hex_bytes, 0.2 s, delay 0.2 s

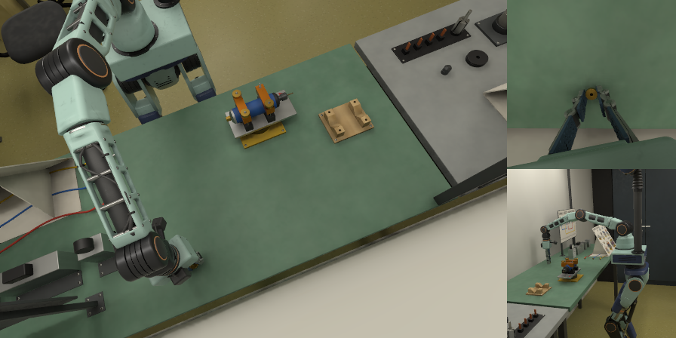R -245 766 35, 0 100 0, 80 0 60, 24. Base. Camera 789, -10 93 36, 99 11 0

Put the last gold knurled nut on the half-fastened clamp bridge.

80180078E800800800FE1800800800
